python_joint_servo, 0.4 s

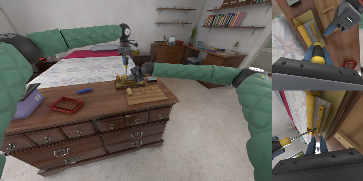R joints 92 45 -92 116 56 -43 -46, 804 -22 113, 60 56 -58, -42 -39 -82, 14. L joints 107 22 -94 81 105 -94 -60, 856 1 218, 0 0 -100, -88 48 0, 29. Torso joints 449. Base. Head -6 35. Camera 144 -9 460, 81 -8 -58, -10 -100 0
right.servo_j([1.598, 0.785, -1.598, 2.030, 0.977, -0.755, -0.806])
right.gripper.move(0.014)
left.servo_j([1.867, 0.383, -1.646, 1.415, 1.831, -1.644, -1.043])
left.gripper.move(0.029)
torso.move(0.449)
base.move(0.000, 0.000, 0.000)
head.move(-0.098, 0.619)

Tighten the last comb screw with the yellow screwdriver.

right.servo_j([1.597, 0.784, -1.598, 2.030, 0.976, -0.755, -0.806])
left.servo_j([1.911, 0.376, -1.715, 1.416, 1.879, -1.602, -0.186])
left.gripper.move(0.000)
